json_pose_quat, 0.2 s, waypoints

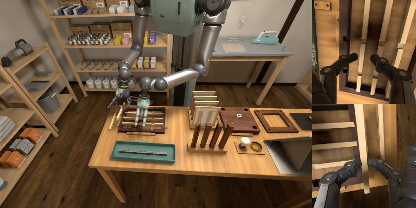R 531 -120 81, 36 3 -93, 51 -84 17, 5, tips 0 -12 144, 23 85 142, 0 11 146, -23 81 144. L 514 41 80, 24 -7 -97, -81 -56 -16, 22, tips 0 21 145, 23 -102 129, 0 -19 147, -23 -100 131. Base. Camera 961 526 794, -57 -46 -69, -60 80 -4
{"right": {"position": [0.531, -0.120, 0.081], "rotation": [0.036, 0.942, 0.280, 0.183], "gripper": 0.005, "thumb": [0.000, -0.012, 0.144], "index": [0.023, 0.085, 0.142], "middle": [0.000, 0.011, 0.146], "ring": [-0.023, 0.081, 0.144]}, "left": {"position": [0.514, 0.041, 0.080], "rotation": [0.025, -0.874, 0.469, -0.125], "gripper": 0.022, "thumb": [0.000, 0.021, 0.145], "index": [0.023, -0.102, 0.129], "middle": [0.000, -0.019, 0.147], "ring": [-0.023, -0.100, 0.131]}, "base": [0.000, 0.000, 0.000]}

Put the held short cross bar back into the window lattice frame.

{"right": {"position": [0.504, -0.067, 0.077], "rotation": [0.038, 0.946, 0.282, 0.155], "gripper": 0.000, "thumb": [0.000, 0.011, 0.132], "index": [0.023, 0.088, 0.141], "middle": [0.000, -0.026, 0.121]}, "left": {"position": [0.526, 0.098, 0.093], "rotation": [0.047, -0.872, 0.465, -0.147], "gripper": 0.023, "index": [0.023, -0.102, 0.130], "middle": [0.000, -0.020, 0.147], "ring": [-0.023, -0.104, 0.128]}}
